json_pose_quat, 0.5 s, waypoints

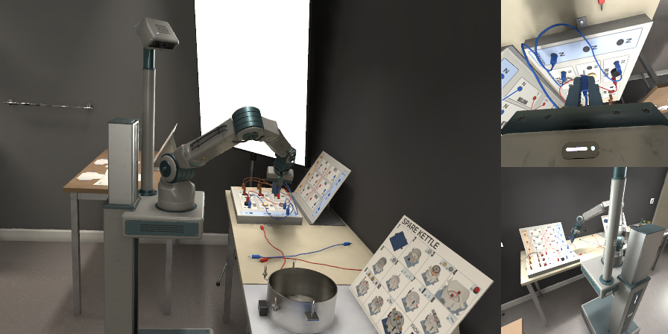R 485 166 161, -3 49 -87, -100 6 7, 11. Base. Camera 170 -1601 683, 11 97 -23, 99 -9 7
{"arm": {"position": [0.485, 0.166, 0.161], "rotation": [0.159, -0.658, 0.709, 0.197], "gripper": 0.011}, "base": [0.000, 0.000, 0.000]}

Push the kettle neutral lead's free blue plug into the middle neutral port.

{"arm": {"position": [0.476, 0.186, 0.098], "rotation": [0.232, -0.669, 0.663, 0.241], "gripper": 0.000}, "base": [0.000, 0.000, -0.001]}
